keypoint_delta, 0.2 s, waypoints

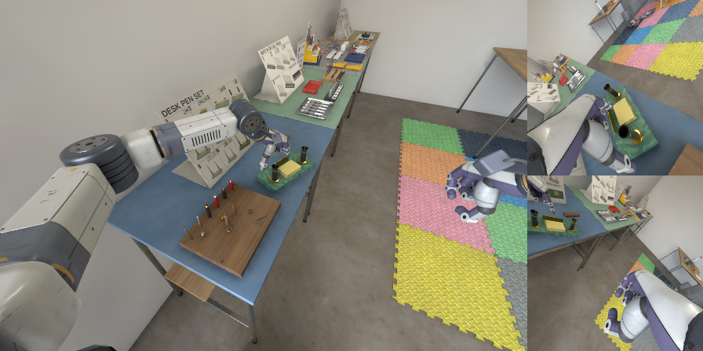R 380 340 266, -1 100 0, 20 0 98, 11, tips 18 28 107, 18 66 108, 6 43 74, -10 40 66, -21 39 59. L 40 464 557, 0 100 0, -74 0 -67, 72, tips 16 12 123, 16 -106 124, 6 -44 75, -10 -41 66, -21 -39 60. Head 12 44. Camera 1351, 0 69 72, 100 0 0

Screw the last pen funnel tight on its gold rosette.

R500500500499500495501500504t500500500i500500500m500500500r500500500l501500499 L500494513509500492491500508t500500500i501500500m500501500r500500500l500500500 E501500
